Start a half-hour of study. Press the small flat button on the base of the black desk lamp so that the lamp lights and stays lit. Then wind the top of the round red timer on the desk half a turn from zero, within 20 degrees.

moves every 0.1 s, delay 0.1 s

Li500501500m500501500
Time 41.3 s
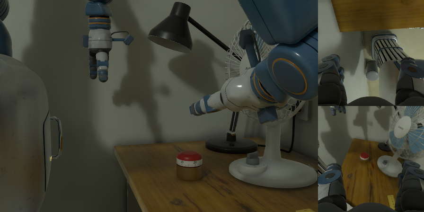C508 R534521392487533594597486519114t500428616i515570617m485570617e493443336 L460513480500600500525500403115t500572616i515429617m485429617e418394485

L504504501499500498500t500495500i500506500m500506500
L511510502498499495500t500488500i500512500m500512500
L518517504498499491500t500488500i500511500m500511500
L524523506497499488500t500490499i500511499m500511499
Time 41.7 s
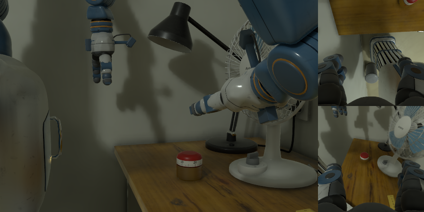C508 R534521392487533594597486519114t500428616i515570617m485570617e493443336 L464516480505600498526497403104t500564617i515438618m485438618e420395486

L530526506498498486500t500490499i500511499m500511499
L535528506499497484500t500489500i500511500m500511500
L539528505500497483500t500488500i500512500m500512500
L541526506502497483500t500488500i500512500m500512500
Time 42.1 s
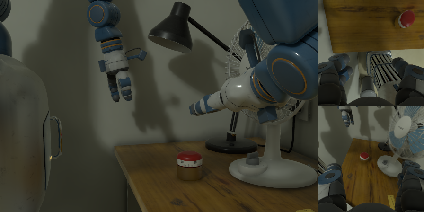C508 R534521392487533594597486519114t500428616i515570617m485570617e493443336 L477528483526596496527488405080t500552616i515450617m485450617e436401484

L543523507505497483500t500488500i500512500m500512500
R499499500 L544521508507496484500t500488500i500512500m500512500
L545518507509496485500t500488500i500512500m500512500
L546516506510496485500t500492500i500506500m500506500
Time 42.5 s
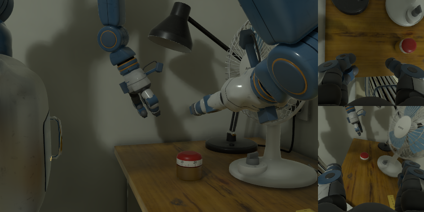C508 R534521392487533594597486519114t500428616i515570617m485570617e493443336 L496538486548588504529489405053t500539616i515463618m485463618e458414469

L546514507511495486500t500496499i500503499m500503499e530539460
L546512508512495487500t500497500i500503500m500503500e525540458
L547510509512495488500t500498500i500501500m500501500e520540462
L548509510512495489500t500494498i500504499m500504499e516540467
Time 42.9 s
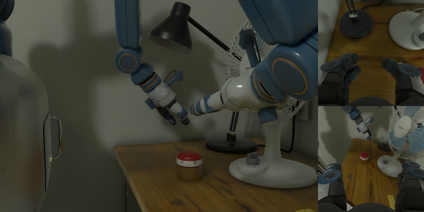C508 R534521392487533594597486519114t500428616i515570617m485570617e493443336 L516545489563575521534498406041t500532616i515468617m485468617e471430453

L547508513511496490500t500497500i500502500m500502500e513540475
L544508515510497491500t500498500e510539482
L540506516508497493500t500495499i500504499m500504499e507533490
L533505515506498495500t500499500i500501500m500501500e506529499
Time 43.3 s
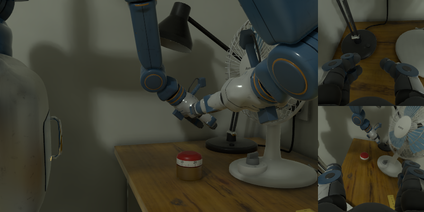C508 R534521392487533594597486519114t500428616i515570617m485570617e493443336 L534548495570563534539506408036t500529615i515470617m485470617e477447443

L526504513504499496500t500496499i500503499m500503499e504522502
L519504511502499497500t500502501i500500501m500500501e503517505
L512502507e502511504
Le501504503
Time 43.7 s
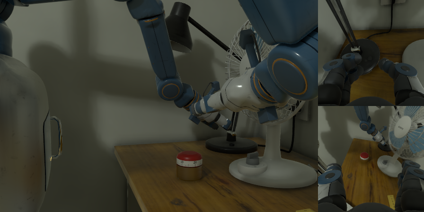C508 R534521392487533594597486519114t500428616i515570617m485570617e493443336 L547551501573556539541509409032t500527615i515472617m485472617e479457443

hold
hold
hold
hold
L506505504t500497500i500504500m500504500
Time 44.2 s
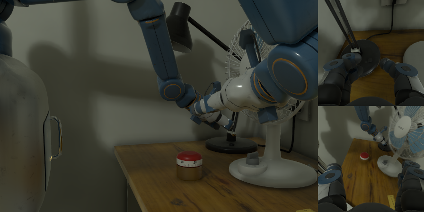C508 R534521392487533594597486519114t500428616i515570617m485570617e493443336 L547551501573556539542509410034t500529616i515472618m485472618e479458444

L513510508t500495500i500506500m500506500
L517513511t500495500
L517514511t500495500i500506500m500506500
L514514509t500495500i500506500m500506500
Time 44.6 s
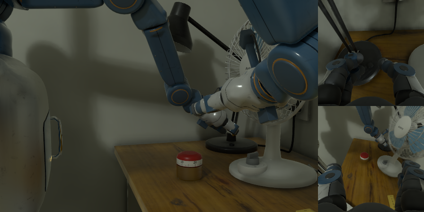C508 R534521392487533594597486519114t500428616i515570617m485570617e493443336 L553555505573556539542509410025t500524616i515477618m485477618e480463448

L509514506t500495500i500506500m500506500
L505512503t500495500i500506500m500506500
L502509501t500495500i500506499m500506499
L500509500t500495500i500508502m500508502e499511498
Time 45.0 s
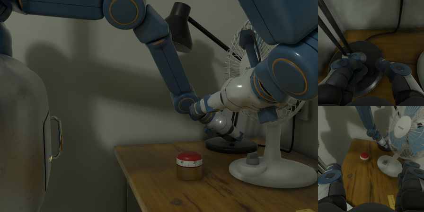C508 R534521392487533594597486519114t500428616i515570617m485570617e493443336 L557561507573556539542509410014t500519616i515483618m485483618e480471452

L499508500t500494500i500507502m500507502
L499505499t500494499i500508500m500508500
Lt500494500i500508498m497507499
Lt500495500
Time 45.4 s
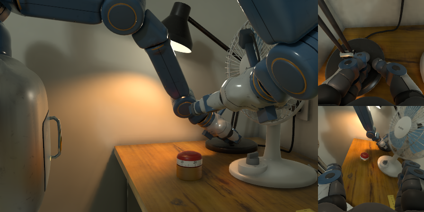C508 R534521392487533594597486519114t500428616i515570617m485570617e493443336 L556563507573556540542510410001t500513616i515489620m489489620e480474452

Lt500498499i500502500m496503500
L501501500t500498498i500502499m498503499
L501492500t500509501i500491503m498493502
L499482498499500500500t500528503i500473503m498474503
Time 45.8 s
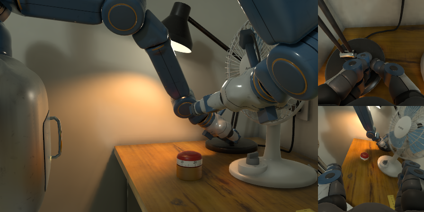C508 R534521392487533594597486519114t500428616i515570617m485570617e493443336 L557563507573556540542510410000t500510615i515493619m489491620e480474452

L490479490497498502500t500538501i500459499m496461498
L479483482494495504500i500465497m497466497
L472488477492494504500t500520498e498467484
L468493475491495504500t500511498i500485496m499485496
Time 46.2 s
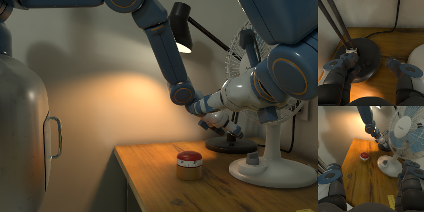C508 R534521392487533594597486519114t500428616i515570617m485570617e493443336 L551555502569561539546506411060t500543617i515461620m485461621e480462449

L467494475490495504500
L467493474490495504500
L468492473489497504500
L469493472489498505500e491468504
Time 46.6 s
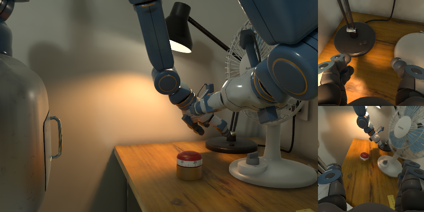C508 R534521392487533594597486519114t500428616i515570617m485570617e493443336 L538553492563569535551497414077t500551616i515452618m484451618e478448445

L472493470489498508500e490470502
L476493468489498510500e489471503
L480493468490498510500e490475503
L484494468491499511500e491480501
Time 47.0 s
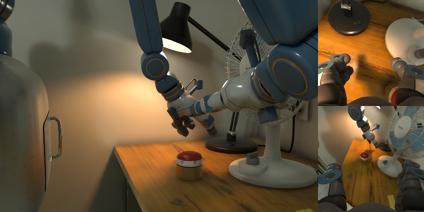C508 R534521392487533594597486519114t500428616i515570617m485570617e493443336 L525549478553581524555488417078t500551616i515451617m484450617e474435446

L488494469492500513500
L490495470493500514500
L492495470493499513500
L494496471494499513500
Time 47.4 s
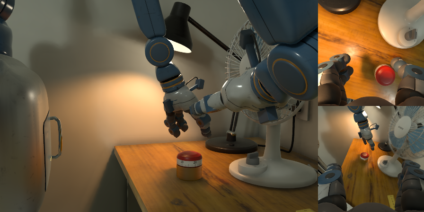C508 R534521392487533594597486519114t500428616i515570617m485570617e493443336 L520547464537592514558489419079t500551616i515450617m484450617e470427446

L495496474495500513500
L496497477496500512500
L497498482497500509500
L498498487498500506500
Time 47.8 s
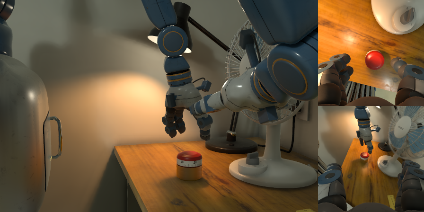C508 R534521392487533594597486519114t500428616i515570617m485570617e493443336 L518546453519598508560495420079t500551616i515450617m484450617e469426444

L499498493499500503500
hold
hold
hold
L500506499498500503500
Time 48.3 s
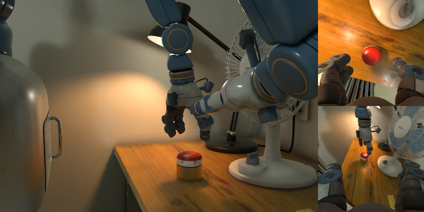C508 R534521392487533594597486519114t500428616i515570617m485570617e493443336 L518545451515599507560496420079t500551616i515450617m484450617e469426443

L500512498497500507500t500497500i500503500m500503500
L500516498496500509500t500495500i500505500m500505500
L499518497496500509500t500495500i500505500
L499521498497500506500t500495500i500505500m500505500
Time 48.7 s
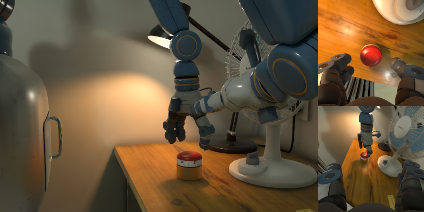C508 R534521392487533594597486519114t500428616i515570617m485570617e493443336 L518551450505600502561499420073t500548616i515453617m484453617e472431446

L499522499498500503500t500495500i500505500m500505500
L500519500t500495500i500505500m500505500
L500514500t500495500i500505500m500505500
L499507499t500495500i500505500m500505500
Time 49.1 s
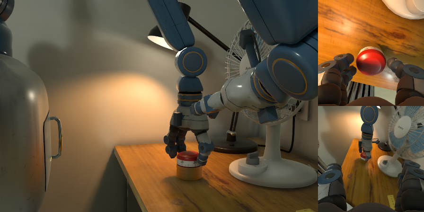C508 R534521392487533594597486519114t500428616i515570617m485570617e493443336 L518560449500600500561500420063t500543616i515458617m484458617e476440448

L499502500t500495500i500505500m500505500
Lt500501500i500505500m500505500
Lt500501500i500501500m500505500
Lt500499500m501500500
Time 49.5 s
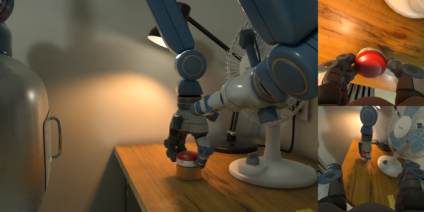C508 R534521392487533594597486519114t500428616i515570617m485570617e493443336 L518561449500600500561499420056t500541616i515462617m484463617e476441448

Lt500492498i500503499m500503499
Lt500488497i500508498m500506498
Lt500485496i500510497m500510497
L500500500t500487497i500510498
L500503500i500511498
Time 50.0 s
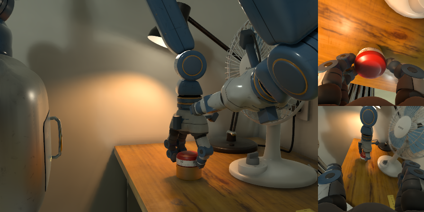C508 R534521392487533594597486519114t500428616i515570617m485570617e493443336 L518561449500600500561499420053t500539615i515463617m484463617e476442448

L500505500500501500500
L500505500500506500500
L500505500500513500500
L500505500500522501500e501504510
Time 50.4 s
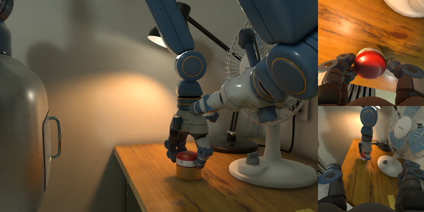C508 R534521392487533594597486519114t500428616i515570617m485570617e493443336 L518562449500600500557500418053t500538615i515463617m484463617e476442448

L499505500500531501500e501504513
L499505500500537500500e502505514
L499505501500540500500e501504514
L500505501500541500500
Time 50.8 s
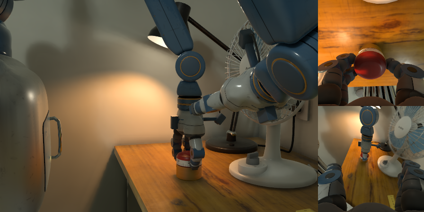C508 R534521392487533594597486519114t500428616i515570617m485570617e493443336 L518562449500600500518500402053t500538615i515463617m484463617e476442452

L500505500500541500500
L500505501500541500500
L500505501500541501500m502510498
L500505500500541501500
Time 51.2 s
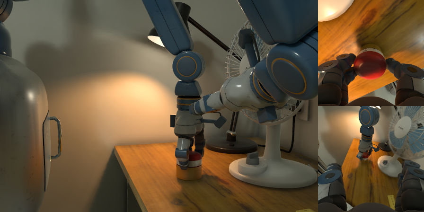C508 R534521392487533594597486519114t500428616i515570617m485570617e493443336 L518562449501600500458501409053t500538615i515463617m483463617e476443458

L500505500500542500500
L500505500500542500500
L500505500500541500500
L501505500500541500500
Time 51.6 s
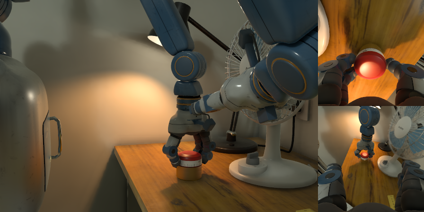C508 R534521392487533594597486519114t500428616i515570617m485570617e493443336 L518562450500600500413501451053t500538615i515463617m484463617e476444463

L501505500500542501500
L500505500500542501500
L500505499500541500500
L500505499500541500500e499510515
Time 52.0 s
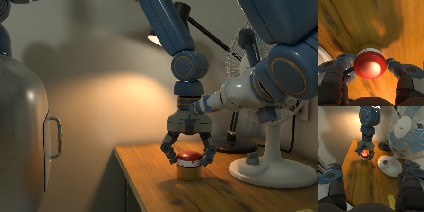C508 R534521392487533594597486519114t500428616i515570617m485570617e493443336 L518562450500600500401500511053t500538615i515463617m484464617e475446469

L500505499499541500500
L500505499499538500500
L500505499500533500500
L500505499500524500500
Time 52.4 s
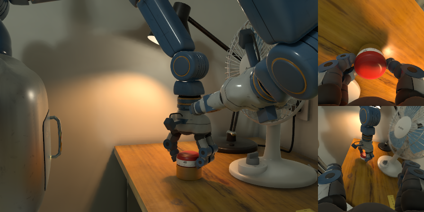C508 R534521392487533594597486519114t500428616i515570617m485570617e493443336 L518562450500600500424501565052t500538615i515463617m484464617e474448475

L500505499500516500500
L499505499500509500500i499511497m502509498
hold
hold
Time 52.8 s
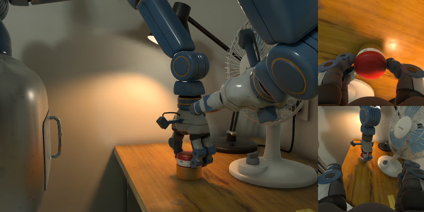C508 R534521392487533594597486519114t500428616i515570617m485570617e493443336 L518562450501600500443500582052t500538615i516463617m484464617e474450477

L499502499t500491498i499508499m502507499
L500500500t500497500i500503500m500503500
Lt500501500i500499500m500499500
L500499500
L499493500t500501500
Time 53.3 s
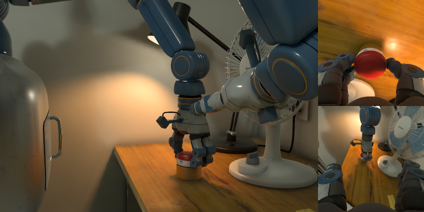C508 R534521392487533594597486519114t500428616i515570617m485570617e493443336 L518561450500600500444500583055t500540615i516462617m484463617e474449477

L499485500t500501500i500499500m500499500
L499477499500500499500t500504500i500495500m500495500
L496472498500500498500t500511500i499489500m500489500
L490470498500501494500t500515500i499485500m500484500
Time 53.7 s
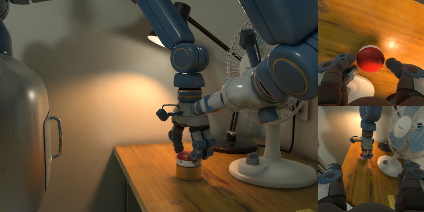C508 R534521392487533594597486519114t500428616i515570617m485570617e493443336 L518556450501600500444501583058t500541615i516460617m484461617e472445478

L485472497500501490500t500517500i499482500m500482500
L480476499500501489500t500519500i500484500m500483500
L479481502499501490500t500516501i500484501m500484501
L482487503499501493500e486475493
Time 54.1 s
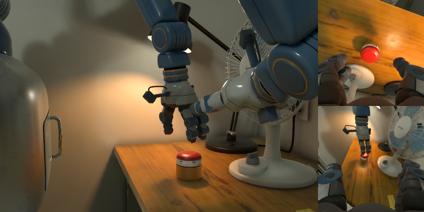C508 R534521392487533594597486519114t500428616i515570617m485570617e493443336 L512544449514599500445508583094t500559616i515443618m484443618e466428475

L486491502499501496500i500494500e490483494
L492495501t500503499i500496499m500496499e495491496
L498498500500500499500e498496499
hold
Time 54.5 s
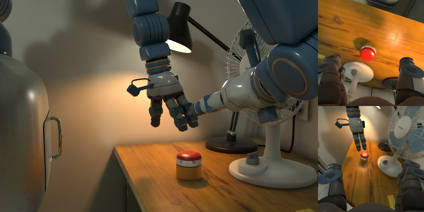C508 R534521392487533594597486519114t500428616i515570617m485570617e493443336 L506539450521598498447513584115t500570616i515432618m484431618e462419472

hold
hold
L499500500
hold
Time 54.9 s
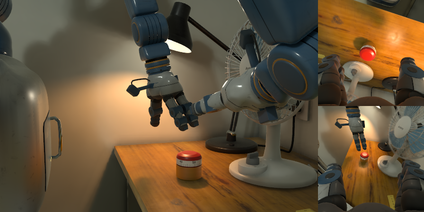C508 R534521392487533594597486519114t500428616i515570617m485570617e493443336 L506539450522598498447513584115t500572616i515430617m484430617e462419472

hold
hold
hold
hold
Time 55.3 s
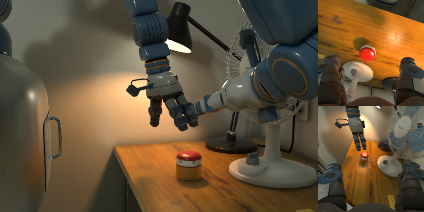C508 R534521392487533594597486519114t500428616i515570617m485570617e493443336 L506539450522598498447513584115t500572616i515430617m484430617e462419472

hold
hold
hold
hold
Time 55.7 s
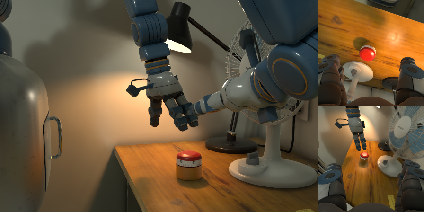C508 R534521392487533594597486519114t500428616i515570617m485570617e493443336 L506539450522598498447513584115t500572616i515430617m484430617e462419472

done
